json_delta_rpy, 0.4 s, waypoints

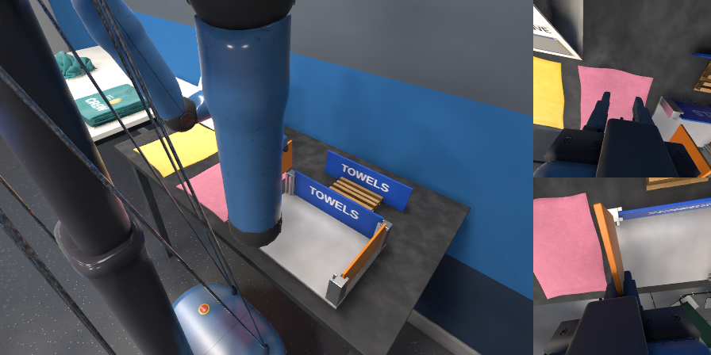R 331 -17 976, 6 -1 -100, 6 -100 1, 10. L 508 169 987, 0 0 -100, 1 -100 0, 42. Base. Camera -157 -479 1502, 55 54 -64, 69 -72 -1

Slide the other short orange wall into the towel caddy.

{"right": {"position": {"x": -6.8, "y": 5.1, "z": -12.4}, "rotation": {"roll": 0.3, "pitch": 0.2, "yaw": -2.8}, "grip": 0.00}, "left": {"position": {"x": 0.1, "y": -0.2, "z": 0.0}}}
